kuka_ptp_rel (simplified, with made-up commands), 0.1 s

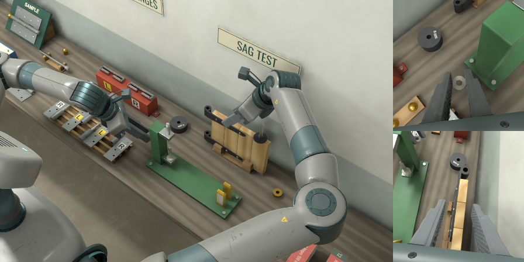R joints 100 35 -94 84 -61 67 -45, 692 -86 190, 3 53 -85, 100 -1 3, 46. L joints 73 50 -77 135 58 -76 -131, 550 139 77, 45 -31 -84, -58 -81 -1, 23. Torso joints 638. Base. Camera -53 -544 1196, 49 39 -78, 62 -79 -1

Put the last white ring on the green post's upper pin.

L: PTP_REL {A1 2.55, A2 -0.70, A3 1.30, A4 -0.30, A5 3.22, A6 -1.49, A7 0.28}
L: GRIP(16.7)
